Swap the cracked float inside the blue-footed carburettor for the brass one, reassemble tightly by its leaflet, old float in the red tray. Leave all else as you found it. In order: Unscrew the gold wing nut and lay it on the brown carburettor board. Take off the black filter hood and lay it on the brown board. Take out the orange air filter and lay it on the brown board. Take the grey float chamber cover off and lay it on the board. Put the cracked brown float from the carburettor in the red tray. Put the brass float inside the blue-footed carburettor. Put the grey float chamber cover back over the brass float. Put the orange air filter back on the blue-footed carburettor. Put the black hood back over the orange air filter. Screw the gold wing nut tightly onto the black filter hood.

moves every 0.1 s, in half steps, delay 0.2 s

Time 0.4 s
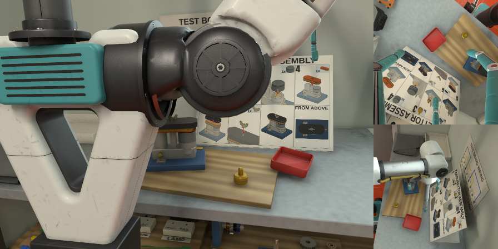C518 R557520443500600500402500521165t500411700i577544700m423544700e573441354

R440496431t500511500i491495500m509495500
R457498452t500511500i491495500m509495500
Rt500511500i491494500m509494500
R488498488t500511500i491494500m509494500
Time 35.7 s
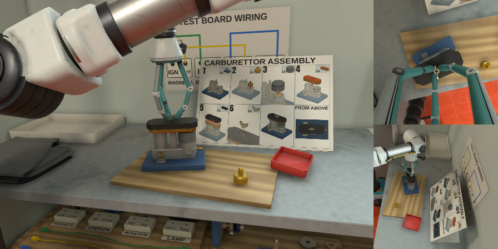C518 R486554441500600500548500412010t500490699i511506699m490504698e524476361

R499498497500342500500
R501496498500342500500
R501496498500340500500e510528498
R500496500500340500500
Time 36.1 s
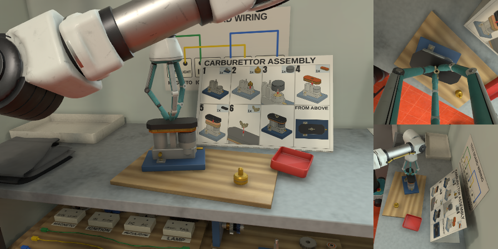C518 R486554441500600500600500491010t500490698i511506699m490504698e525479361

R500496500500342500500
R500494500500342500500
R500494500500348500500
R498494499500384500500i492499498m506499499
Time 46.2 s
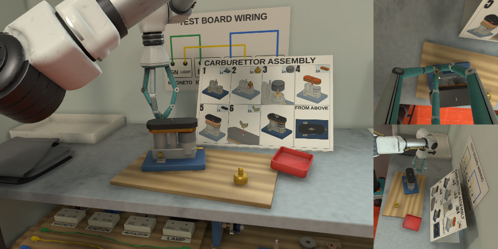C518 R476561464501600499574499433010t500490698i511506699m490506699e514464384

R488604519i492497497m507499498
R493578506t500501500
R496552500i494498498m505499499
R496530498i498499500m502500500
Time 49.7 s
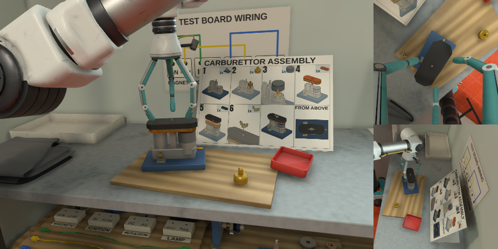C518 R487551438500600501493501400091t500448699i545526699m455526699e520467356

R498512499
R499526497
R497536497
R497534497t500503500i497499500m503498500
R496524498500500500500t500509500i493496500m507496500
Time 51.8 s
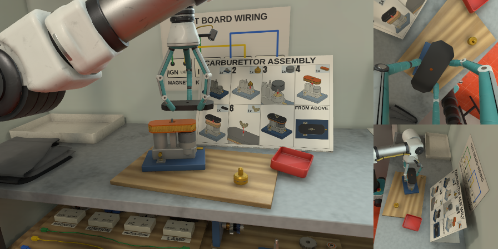C518 R501546437500600500483500401070t500456699i534521699m466521699e522472351

R618586493499526497500
R581616493499518497500
R547638496
R521636496
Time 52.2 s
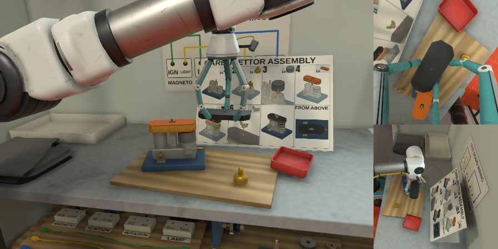C518 R524555437499600500467500406070t500455699i534521699m466521699e526483347

R508622497
R501590498
R498562499t500507499i499495499m501495499
R496534498t500502500i500498500m500498500
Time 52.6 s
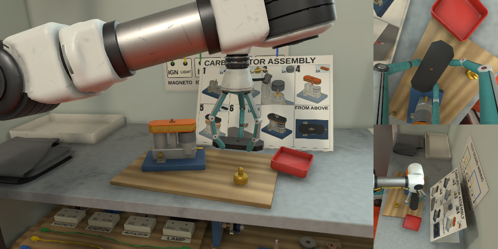C518 R530576436499600499463499407070t500455699i534521699m466521699e529492348

R496514498t500499500i501500500m499500500
Rt500499500i501501500m499501500
Rt500499500i502501500m498501500
Rt500498500i503501500m497501500
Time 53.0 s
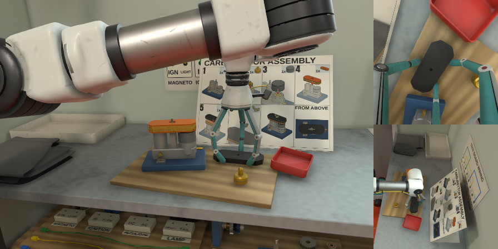C518 R530585436500600499463499407072t500454699i535521699m466521699e529494348

Rt500495500i507503500m493503500
Rt500494500i508504500m492504500
Rt500498500i506503500
hold
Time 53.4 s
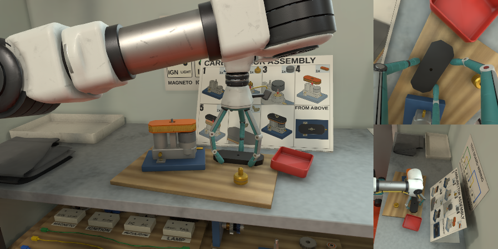C518 R530585436500600500463500407083t500449699i540524699m460524699e529495348

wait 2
R496476498e500506494
R496452498e499502491
R496414498
R494384498
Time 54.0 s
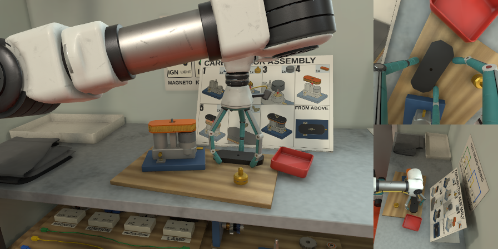C518 R530584436500600500463499407090t500448699i544526699m456526699e529495348

R483364499
R463362500501498498500t500503500i498498500m502498500
R428380502500488500500i497498500m503498500
R396408504500478500500t500507500i491495500m509495500
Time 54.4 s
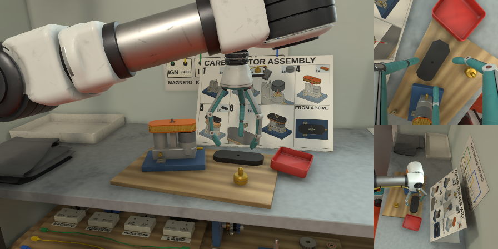C518 R530569436500600500463500407090t500448699i544526699m456526699e528490347

R368442505500470500500t500501500i499500500m501500500
R351468505500468500500t500506500i494497500m506496500
R346484505500472500500t500499500i502501500m498501500
R353494504499474502500t500499500
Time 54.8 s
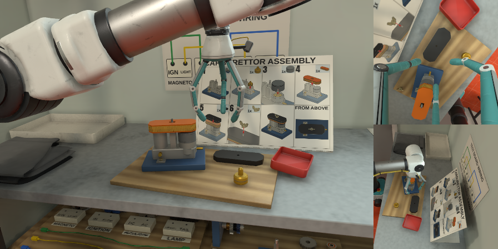C518 R516553437500600500472500404077t500454699i538522699m462522699e525480348

R379500504499478502500
R410502502499480502500
R445502501501486503500
R472500499501492503500
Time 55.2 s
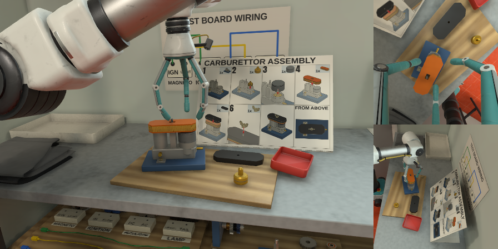C518 R493551438501600500487500401079t500454699i540523699m461523699e521470354

hold
hold
hold
R496514498
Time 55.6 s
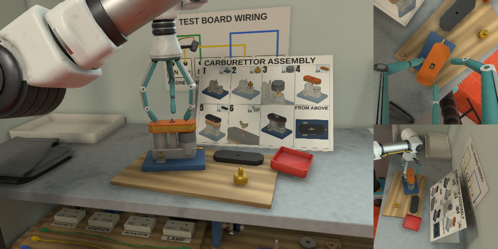C518 R487552438500600500493500400080t500454699i540523699m460523699e520467357

R497530497e512524503
R497540497
R499540497t500503500i498498500m502499500
R498526499t500508500i493496500m507496500
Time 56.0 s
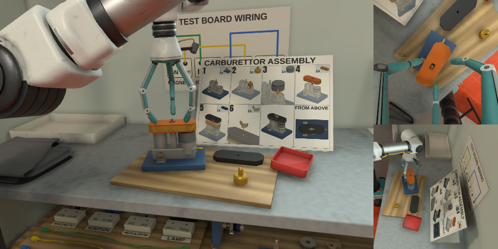C518 R487554438500600500493500400080t500454699i540523699m460523699e521468357

R496514498t500501500i499499500m501499500
Rt500505499i493496499m507496499
Rt500508499i491495499m509494499
Ri491495499m509495499
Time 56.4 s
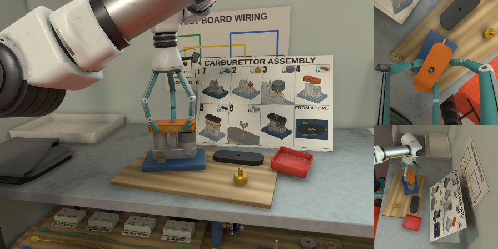C518 R487559438500600500493500400070t500459699i536521699m465521699e522470358

R499498497500498500500t500508499i493495499m507495499
Rt500509499i496495499m505495499
R499494497
R496478498t500508499m503495499
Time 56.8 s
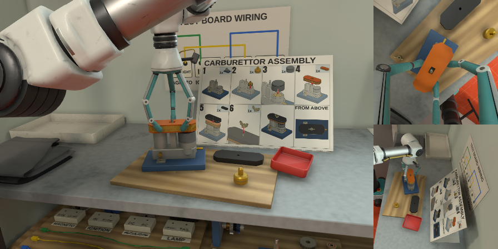C518 R487559438500600500493500400059t500461699i529518699m471518699e522471358

R496456498
R497432497i498494499m502495499
R497422492500502500500
R497440477500506500500
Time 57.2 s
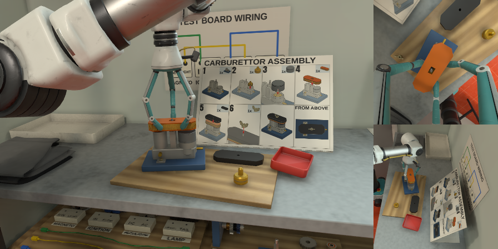C518 R487557438500600500494500400058t500461699i529518699m472518699e522470357

R496470457500514500500
R500510428500522500500m501494499
R499538409500528500500
R498550412500528500500e539634432
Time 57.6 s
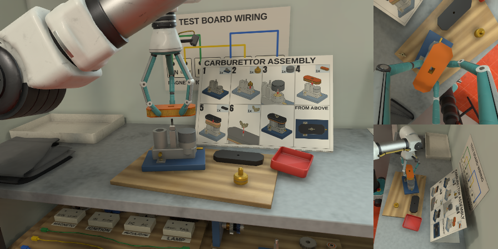C518 R487548435500600500491500400058t500461699i529518699m472518698e521469353

R496548427498524499500i499494500m501494500e534632449
R493544443498520499500e521604461
R494540452498518499500e503548458
R493542454498518499500e486490446
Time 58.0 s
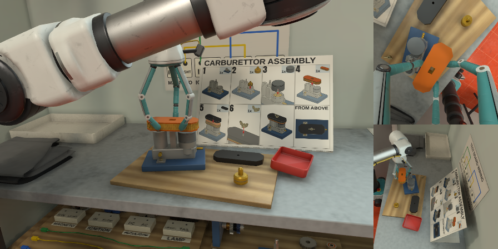C518 R487554422499600501476501403058t500461699i529518699m471517698e527487342

R494568452498516499500e475458440
R495598450498512499500
R497612460500508500500
R497606475
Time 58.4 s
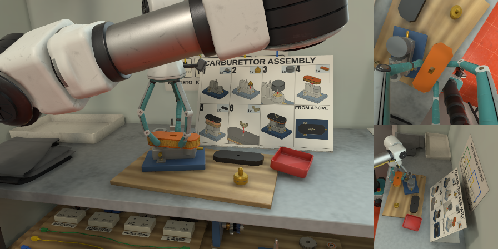C518 R487562414500600500467500406058t500461699i529517699m471517699e526490335

R496582488
R495558496t500507499i499495499m501495499
R496532498t500503500i500498500m500498500
Rt500499500i501500500m499500500
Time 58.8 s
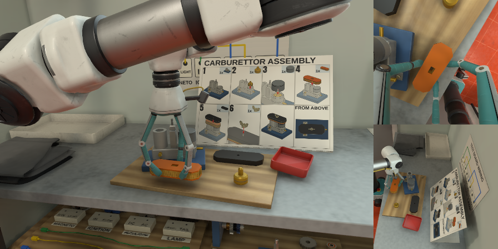C518 R487579409500600500463500407058t500461699i529517699m471517699e525488331

Rt500499500i501501500m499501500
Rt500499500i502501500m498501500
Rt500498500i503501500m497501500
R496498498t500495500i506503500m494503500
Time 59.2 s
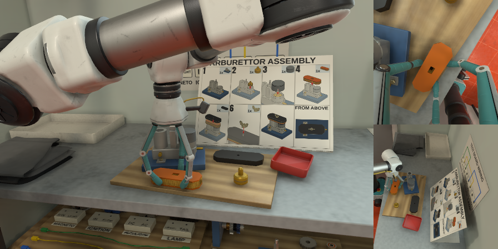C518 R487584409500600500463500407061t500459699i530518699m471518699e525489332

Rt500494500i508504500m492504500
Rt500498500
Rt500501500
hold
